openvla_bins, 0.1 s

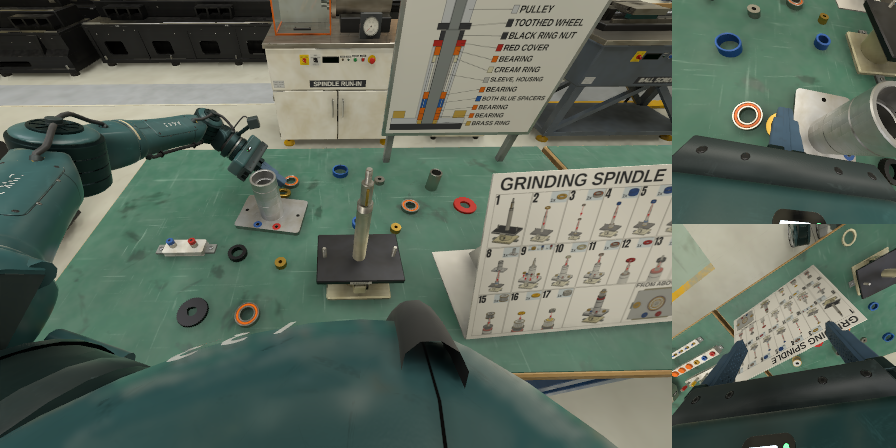R 388 -72 206, 0 64 77, -97 -20 17, 110. L -146 -113 682, 73 53 42, -18 75 -64, 0. Base. Head 15 50. Camera 503, 0 -64 -77

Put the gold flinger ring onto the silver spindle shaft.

128 128 128 128 128 128 255 128 130 130 128 128 128 0 128 128 128 128 128
